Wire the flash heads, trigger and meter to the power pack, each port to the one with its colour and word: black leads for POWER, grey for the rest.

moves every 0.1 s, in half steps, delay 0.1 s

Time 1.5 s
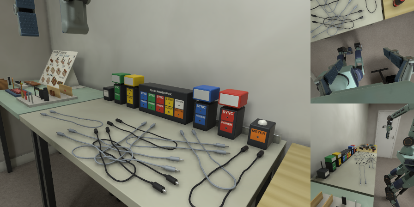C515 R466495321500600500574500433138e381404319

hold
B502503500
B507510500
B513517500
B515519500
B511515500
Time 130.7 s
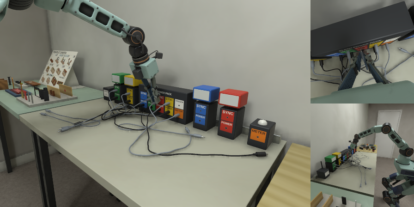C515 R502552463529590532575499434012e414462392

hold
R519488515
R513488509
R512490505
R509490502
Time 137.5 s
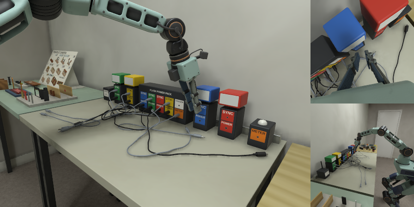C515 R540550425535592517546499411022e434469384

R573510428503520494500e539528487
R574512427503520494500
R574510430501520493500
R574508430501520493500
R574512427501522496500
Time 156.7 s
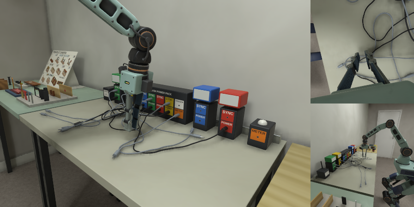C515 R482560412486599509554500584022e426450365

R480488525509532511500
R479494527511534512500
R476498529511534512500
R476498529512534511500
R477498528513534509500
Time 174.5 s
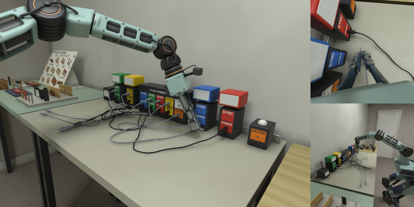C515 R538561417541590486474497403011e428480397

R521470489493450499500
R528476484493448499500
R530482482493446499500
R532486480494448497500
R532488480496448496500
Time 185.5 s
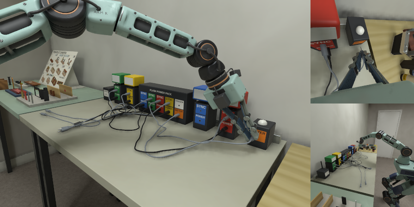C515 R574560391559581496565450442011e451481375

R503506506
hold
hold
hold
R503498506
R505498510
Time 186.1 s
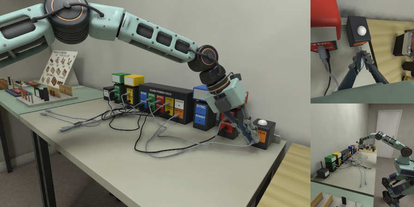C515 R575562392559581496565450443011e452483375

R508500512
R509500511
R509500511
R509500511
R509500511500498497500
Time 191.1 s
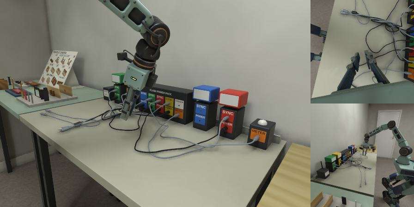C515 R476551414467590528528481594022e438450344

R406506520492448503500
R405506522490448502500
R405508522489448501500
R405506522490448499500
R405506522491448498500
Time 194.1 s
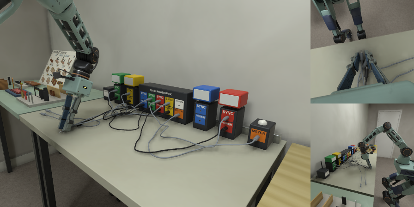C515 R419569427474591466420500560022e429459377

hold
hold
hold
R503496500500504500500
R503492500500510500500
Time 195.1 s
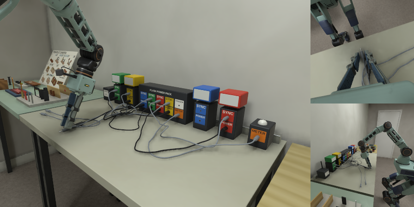C515 R420567427470591470429500571022e430458375

R501512501
R501508501
hold
hold
hold
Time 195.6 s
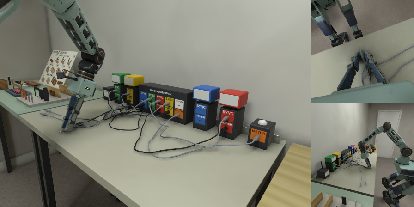C515 R421570427469591471431500572022e431459375

R499500501500500500478
hold
hold
hold
hold
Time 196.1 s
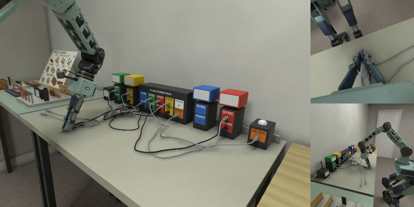C515 R421570428469591471431500572011e431459375

hold
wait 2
R500498500
R500492500
R501484501500504500500
R505472507500514500500
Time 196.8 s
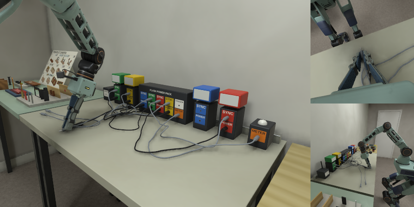C515 R421569428469591471431500572011e431458375

R509460514500528500500
R514450523499546501500
R519444533500560503500
R523444540500570503500
R525448541499574501500
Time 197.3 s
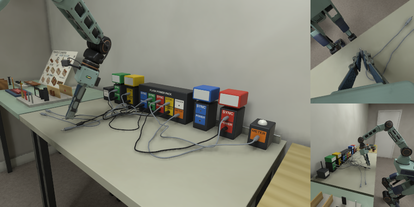C515 R424558433461590483458500591011e430454370

R533456544499576501500
R540464545501576501500
R549474544501576501500
R552480544501574501500
R556484545501574501500
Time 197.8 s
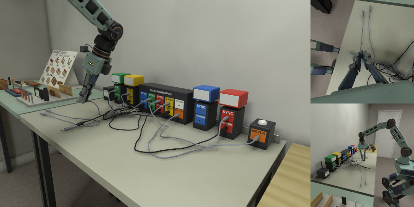C515 R434547444458590512528500596011e427449363

R559484545501578501500
R557488544501578501500
R557490544501576499500
R559492542501576499500
R563496541503578500500
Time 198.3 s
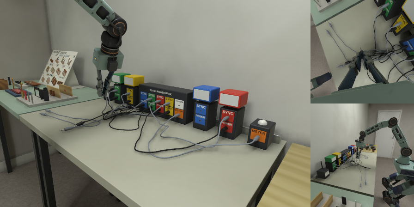C515 R449543456475589538584500555011e423446361

R563500538503576500500
R563504538501576499500
R561510539501578499500
R557518538501576499500
R553528537501574499500e455524573
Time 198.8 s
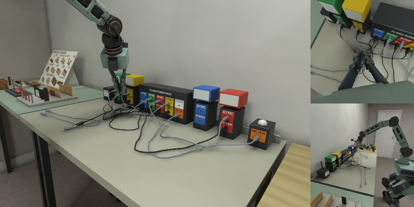C515 R466543467507588546599500486011e416446368

R550532537501568499500
R543532533500554497500
R532526527500536497500
R519518517501520499500
R510510509501508499500
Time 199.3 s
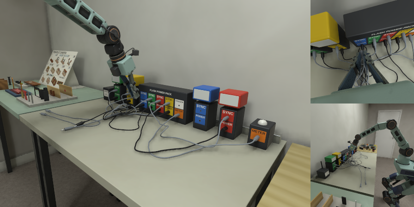C515 R479550476531588536577499436011e408454386

R504504504
hold
R500502500
hold
hold
R504502504501500499500
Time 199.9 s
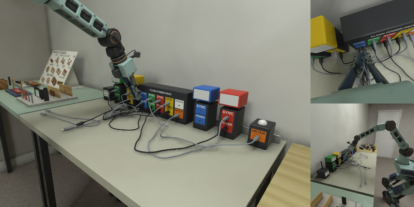C515 R480552477533587536575499434011e408456388

R509502508
R509502511501500499500
R511500512
R511500512
R511500512
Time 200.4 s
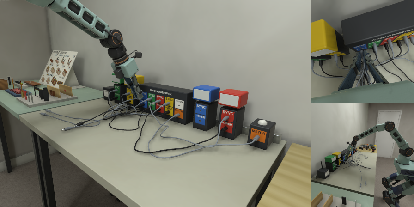C515 R483552479533587537575499434011e409458390

R511500512
R513498515
R515498516
R516496518
R516496518
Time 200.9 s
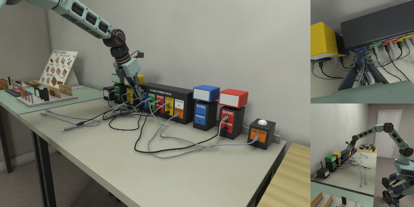C515 R484552481532588535575499434011e410460392

hold
R513498512
R509498508
R506500505
R503500503
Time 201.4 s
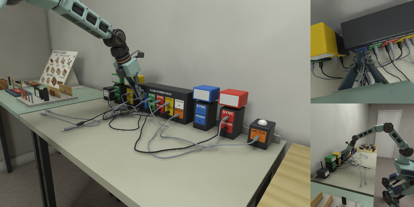C515 R484552481532588536575499434011e411461392

R503500503
hold
hold
R507496507493500505500
R510494509486500512500
R512496514
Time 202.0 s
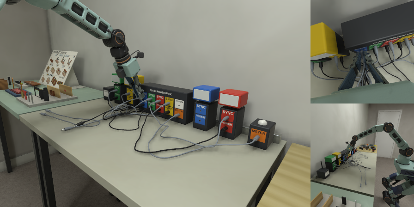C515 R484552481531589534575499434011e411461392

R515498516500500500500
hold
hold
R510500509
R506500505
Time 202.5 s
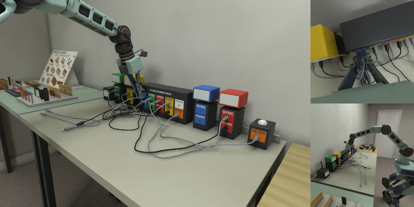C515 R484552482527592529575499434011e414465395

R501500501
R500500500
R500500500
hold
hold
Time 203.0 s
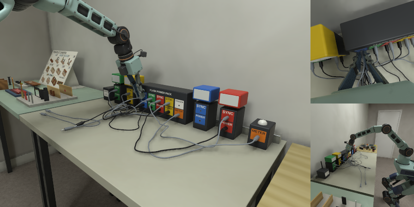C515 R484552482528591530575499434011e413464394

R500500500500500500511
hold
hold
hold
R497500497
R494502492501500499500
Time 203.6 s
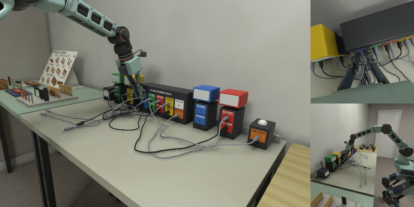C515 R484552482528591530575499434022e413464394

R488502486506500497500
R482504481507500495500
R481506480505500494500
R485506484505500494500
R491504489
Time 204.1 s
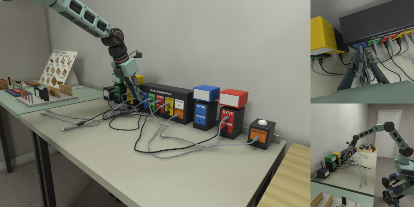C515 R481553478531589534575499434022e409458390

hold
hold
hold
R503500503500500500487
R506498505
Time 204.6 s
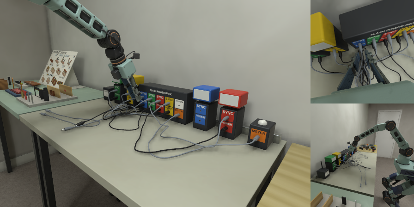C515 R480553476532588535575499434022e407456388

R509498508
R508500510
R512498514
R516498518
R521496522
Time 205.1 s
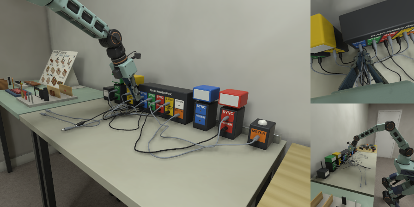C515 R480553477532588534575499434008e409458389

R522496523
R522496523
R524496524
R525498526
R524498524
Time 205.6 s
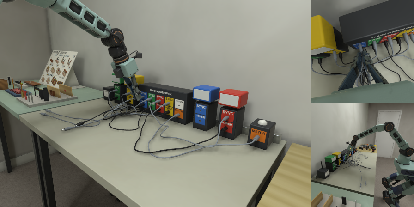C515 R481553478530589533575499434007e410459391

R516500518
R509502508
R503502503
R497502497
R498502496
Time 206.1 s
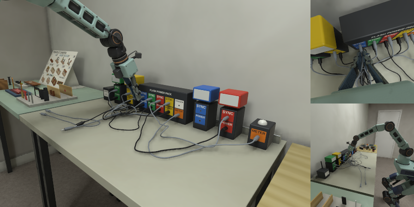C515 R481553478532588535575499434008e409458390

hold
hold
hold
hold
R499500499500500500514
hold
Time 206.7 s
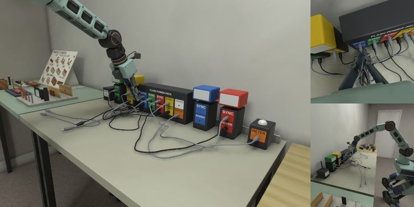C515 R481553477532588536575499434008e408457389

hold
hold
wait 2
R499494499
R496488496
R490478491500492500500
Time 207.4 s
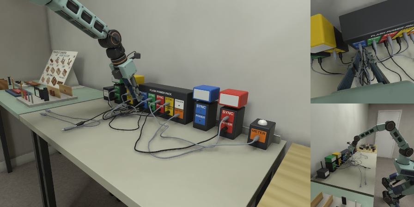C515 R480553477532588536575499434022e408456389

R485472487499480501500
R479470481499464501500
R472478477496450502500
R465488473496436502500
R460498472496430502500
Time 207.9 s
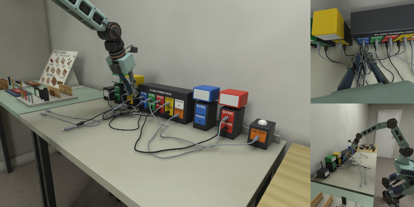C515 R475546473522588541589499454022e412450379

R459504471496426502500
R456508471494424503500
R456510468494424503500
R456508468494426500500
R456508468496424499500e525514499
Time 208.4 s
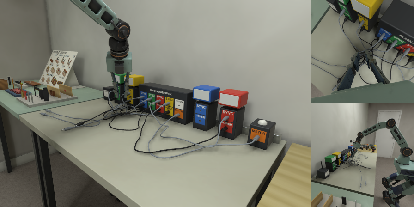C515 R464547465492591542598499520022e424450369

R455510470496424499500e523516505
R453510468496424499500
R456508468496428496500
R454508467496426496500
R453508468497426497500
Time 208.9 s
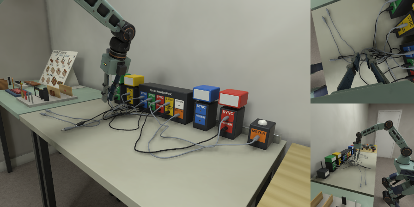C515 R452549457471593524562499578022e430454369

R454508467498426496500
R456508465498428496500
R453510465498426496500
R456510465500426494500
R459510468500426494500
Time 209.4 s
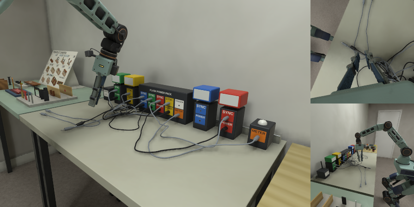C515 R439552448466594499497500600022e430456372

R463514469501428496500
R469520475501434496500
R479520481503446497500
R485518489501460499500
R494516495500474500500
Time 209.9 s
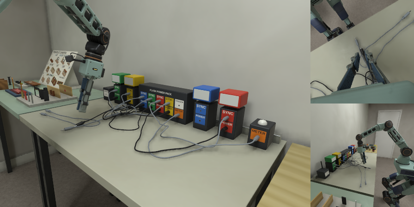C515 R430556440477596482439500579022e428455374

R497508497500488500500
hold
hold
hold
R500508500501500499500
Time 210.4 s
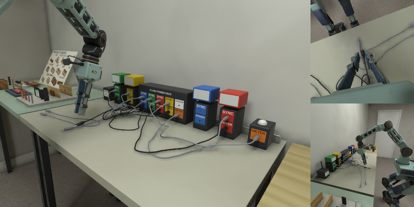C515 R429558439479596480430500571022e428456375

R499518501504500496500
R496528502507498493500
R497534500507498493500
R497534500
R500530500501500499500
